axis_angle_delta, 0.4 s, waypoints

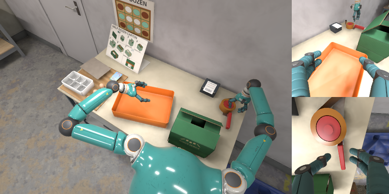R 638 -292 112, -12 3 -99, -10 -99 -1, 46, tips 0 -32 145, 12 31 147, -12 31 147. L 435 305 264, 50 -65 -57, -82 -56 -10, 95, tips 0 57 145, 12 -55 146, -12 -56 146. Base. Camera -138 78 1117, 52 21 -83, 36 -93 -1

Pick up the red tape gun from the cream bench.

right position: -1.6 0.5 0.0; rotation: -0.16 0.18 0.97 4.6; gripper: 4.6; thumb: 0.0 0.0 0.0; index: 0.0 0.0 0.0; middle: 0.0 0.0 0.0
left position: 0.1 -0.1 0.1; rotation: 0.54 0.49 0.69 0.5; gripper: 9.5; thumb: 0.0 0.0 0.0; index: 0.0 0.0 0.0; middle: 0.0 0.0 0.0
base: -0.1 0.0 0.0
